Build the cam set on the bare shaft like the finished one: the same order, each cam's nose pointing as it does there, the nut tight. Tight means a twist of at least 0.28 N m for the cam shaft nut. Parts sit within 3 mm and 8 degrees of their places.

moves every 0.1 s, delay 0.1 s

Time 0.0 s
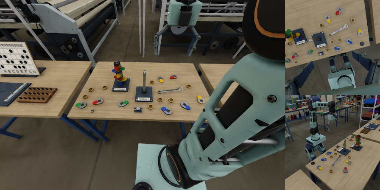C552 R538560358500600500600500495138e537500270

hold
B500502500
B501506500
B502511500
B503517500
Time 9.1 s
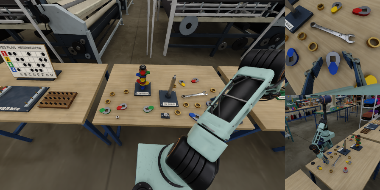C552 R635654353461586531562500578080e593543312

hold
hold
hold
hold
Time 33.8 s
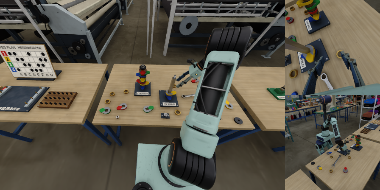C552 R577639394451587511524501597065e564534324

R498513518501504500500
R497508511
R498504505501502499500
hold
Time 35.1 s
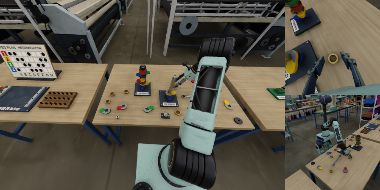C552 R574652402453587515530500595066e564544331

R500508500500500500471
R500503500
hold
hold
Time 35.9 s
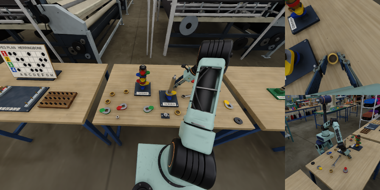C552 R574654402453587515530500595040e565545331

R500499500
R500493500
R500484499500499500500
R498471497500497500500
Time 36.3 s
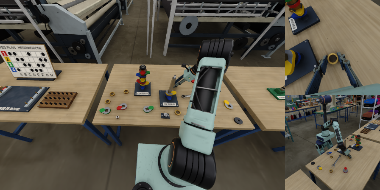C552 R574652402453587515530500595040e564545331

R497460494500496500500
R494450490500494500500e490476486
R492444487500493501500e488475484
R490443485499492501500
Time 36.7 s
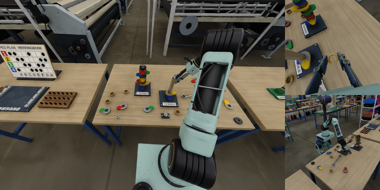C552 R572630398452587511522499598040e560533324

R488444484499492500500
R486444482500492500500
R483446480500493501500
R480449476499493501500
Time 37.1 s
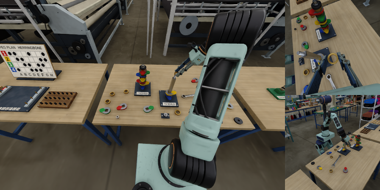C552 R566605390451587506511499599040e556521314

R477456474499494500500
R477468475499496500500
R479480476500497501500
R485491482
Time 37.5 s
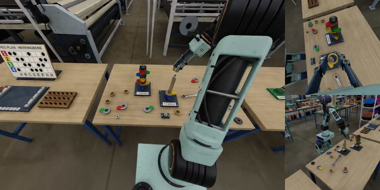C552 R557591379450587503505500600040e550512302

R490497488
R494501494
R497501497
hold
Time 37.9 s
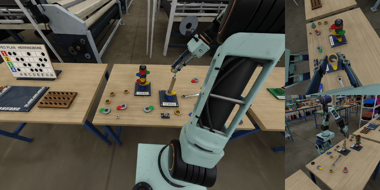C552 R553591375450586502504500600040e549510298

R500500499
hold
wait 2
R504501494
R507503488
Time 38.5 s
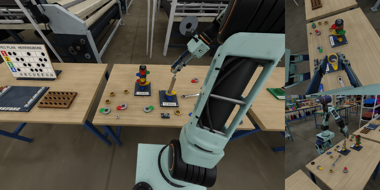C552 R553591375450586502504500600040e549509297

R507509488
R504515492
R501519497
R500519499e498503507
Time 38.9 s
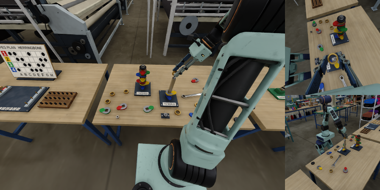C552 R556596371450586502504500600040e549509297

R500516500
R500513500
R501517500
R500523500
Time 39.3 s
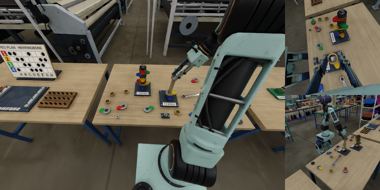C552 R556603371450586502504500600040e549510299

R500534500
R500544500
R500548500
R500547500
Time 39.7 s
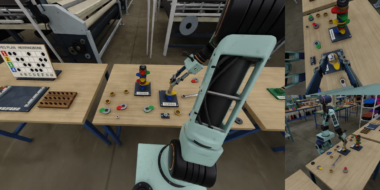C552 R556619371449586502504500600040e551515306

R500540499
R500531500
R500519500500500499500e499507510
R500511500
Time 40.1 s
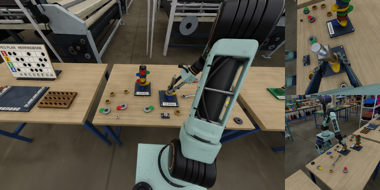C552 R556635371450586502504500600040e553520312

R500505500
R500503500
hold
hold
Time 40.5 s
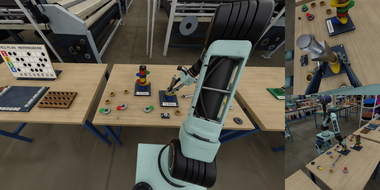C552 R556637371450587502504500600040e553520313

R500502500500500500518
hold
hold
R500501500
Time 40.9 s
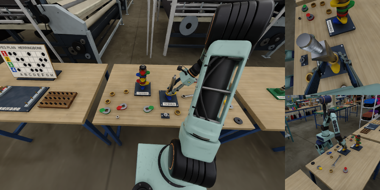C552 R556637371450587502504500600058e553520313

hold
hold
R498496500
R494489501500499500500
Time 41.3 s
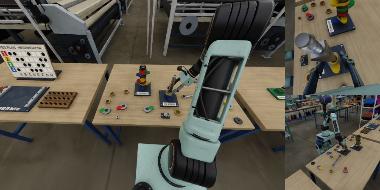C552 R556637371450587502504500600058e553520313

R487478501500498500500
R477468500500497500500
R466466497500496500500
R455468493500495500500
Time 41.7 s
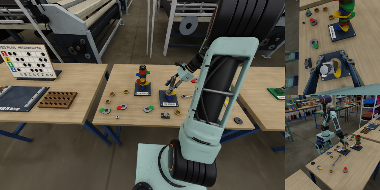C552 R546625370450587500500500600058e548514306

R448477488500495500500
R442487484500494500500
R439500482499493500509
R438510482499492501500
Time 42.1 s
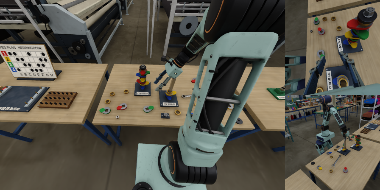C552 R521619364451587496491500600060e540508296

R441517483500491501516e482501500
R443522483500490501500e481504506
R443527484500490500507
R445531485500489500500
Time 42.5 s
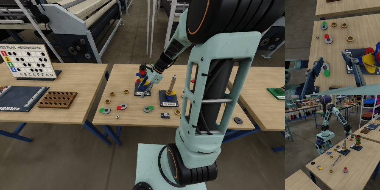C552 R496628356452587488477500597081e532509298

R448531488500489501500
R452529490500490501500
R460525492500491500500
R470519494501493500500
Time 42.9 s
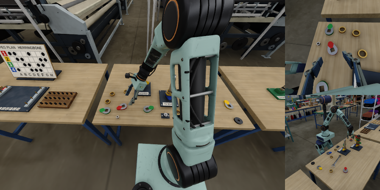C552 R475641351454587480461501592080e524516307

R482511497501496501500
R490506499
R495503500
R498501500500500500500
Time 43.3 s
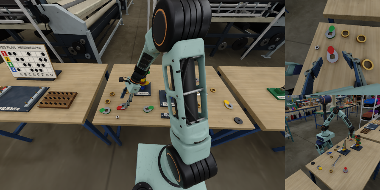C552 R469644350455587479458500591080e521518310

hold
hold
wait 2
R497507497
R494514494500499500500
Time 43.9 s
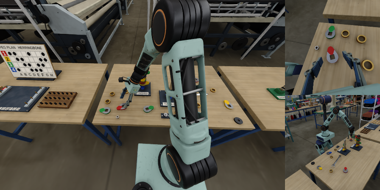C552 R469645350455587479458500591080e521519311

R494519494e492508508
R497519496
R499514498
R500508499500500500470
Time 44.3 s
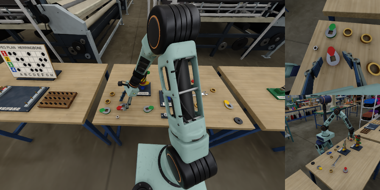C552 R467653348455587478457500590080e519522314

R500503500
hold
hold
hold
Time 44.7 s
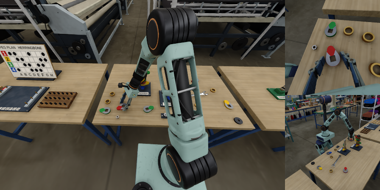C552 R467654348455587478457500590058e518523315

hold
R500499500
R502493500
R505484501
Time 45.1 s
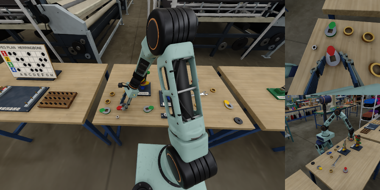C552 R467654348455587478457500590055e518523315

R516475504
R528468507500501500500
R537462509500503500500
R540457510500506500500
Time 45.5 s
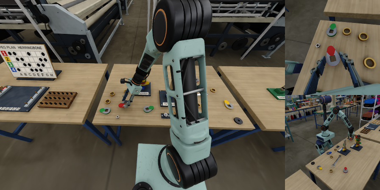C552 R476642350455587479458500591055e525515306

R540454510500509500500
R541453509499511500500
R542457510499512500500
R546460512500512500500
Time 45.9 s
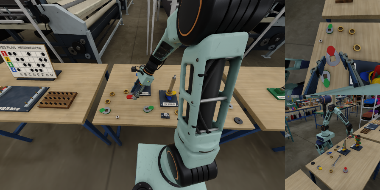C552 R491625354453587485469500595055e531509297

R548465512500511500500
R551467514499510500500
R553470514499509500500
R552472514500508500500
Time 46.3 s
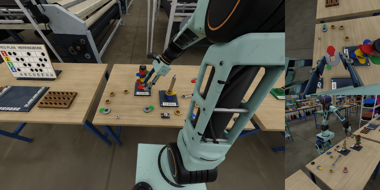C552 R515607360451587494488500599055e539505288

R553473515501508500500e508501503
R553474514500507500500
R545479512500506500500
R537484510500505500500
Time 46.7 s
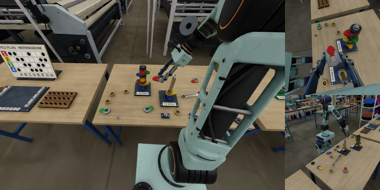C552 R538596366450587499499500600055e543505290

R526489507500503500500
R516493505500502500500
R509496503
R504498501
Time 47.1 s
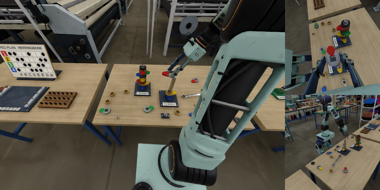C552 R548591369450587502504500600055e545507292

R502499500
hold
hold
hold
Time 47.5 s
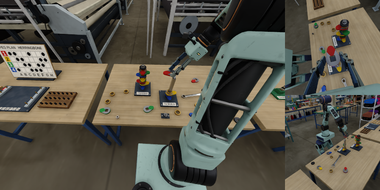C552 R549591369450587502504500600055e546507292

hold
R508500502
R515501503
R518506504500501500500
R514512503
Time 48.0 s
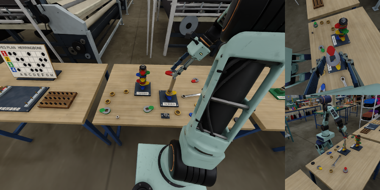C552 R554592370450587502504500600055e547508295

R508516501
R503518500
R500516500
R500514500
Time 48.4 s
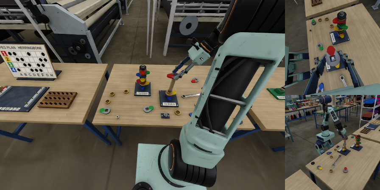C552 R556600371450587502504500600055e549510298

R500515500
R500519500
R500529500
R500539500
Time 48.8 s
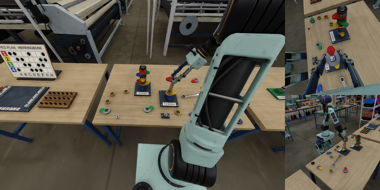C552 R556609371450587502504500600055e550511301

R500545500e503512519
R500546499e503514520
R500538499e504512517
R501529500e504510513
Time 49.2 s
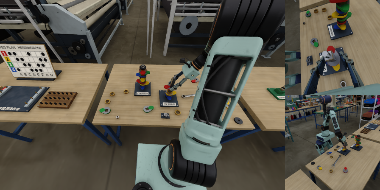C552 R556626371450587502504500600055e551515307

R501518500
R500510500
R500505500
hold
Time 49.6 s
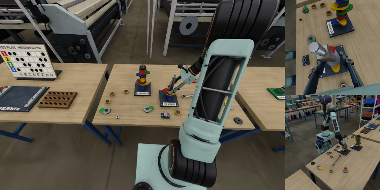C552 R556634371451587502504500600055e552519312

R500501500
hold
hold
R500501500500500500517
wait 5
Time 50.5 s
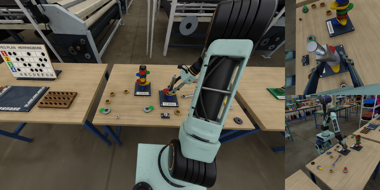C552 R556634371450587502504500600055e552519312

R500500500
hold
R498496500
R493490500
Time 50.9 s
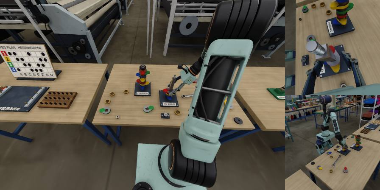C552 R556634371450587502504500600072e552519312

R484482500
R475473500
R464469499
R453470497
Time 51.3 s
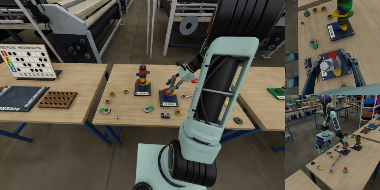C552 R548625371450587502505500600072e547513304

R446478495
R441490492
R439502490500500501497
R440511488
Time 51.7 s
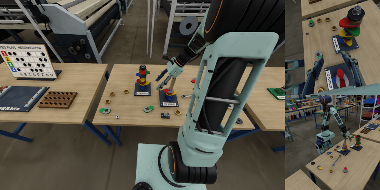C552 R527617369451587502505500600072e541508296

R441516490500500500496e482499497
R442518494e481502504
R440518499e481506510
R442517506500500501500e481509515
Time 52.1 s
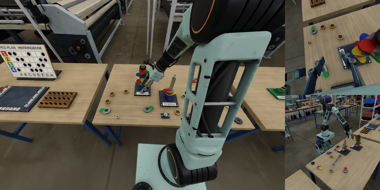C552 R501624364451587502504500600066e533507295

R442517511
R442518515
R442520516
R444520517
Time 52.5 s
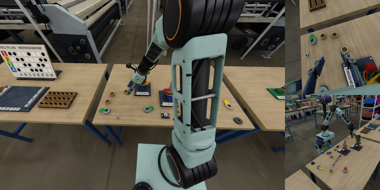C552 R472633369450587502504501600066e521515305

R447520517
R452519516e472523518
R461517513
R472512510
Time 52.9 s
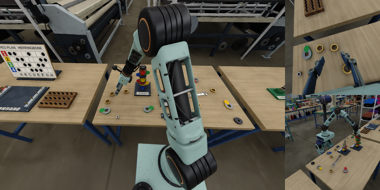C552 R452640374450587501504501600066e512523311

R484507507
R491504504
R495502502
R498501501
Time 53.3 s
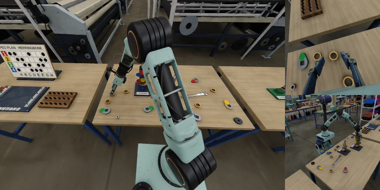C552 R443645377450587502504500600066e506528315

R500500501
hold
hold
hold
R496507501
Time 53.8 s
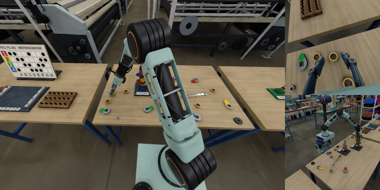C552 R442645378450587502504500600066e506528315

R493515501
R493520501
R495518501
R498513500
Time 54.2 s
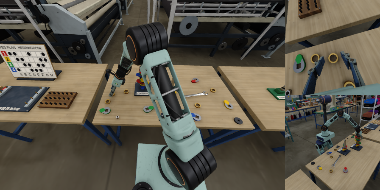C552 R440651378450587502504500600066e504532318

R499508500500500500470
hold
hold
hold
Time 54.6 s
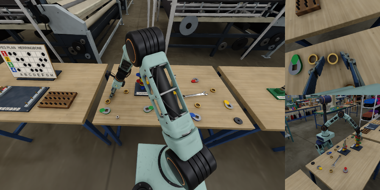C552 R440654378450587502504500600060e504534319

hold
hold
R501499500
R503494500
